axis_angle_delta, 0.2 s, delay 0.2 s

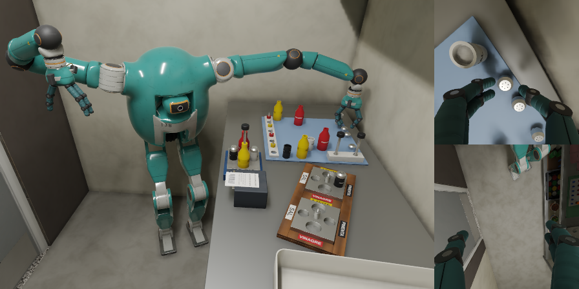R 270 -387 286, 0 0 -100, 50 87 0, 126, tips 0 -75 146, 12 74 147, -12 74 147. L 303 799 49, 1 0 -100, 87 50 1, 39, tips 0 29 145, 12 -27 146, -12 -27 147. Base. Camera 1298 -195 707, -81 27 -53, 32 95 0

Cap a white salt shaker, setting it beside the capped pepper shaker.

right position: 0.0 0.0 0.0
left position: 0.0 0.0 -2.1; gripper: 3.7; thumb: 0.0 -0.2 0.0; index: 0.0 0.1 0.0; middle: 0.0 0.2 0.0
base: 0.0 0.0 0.0
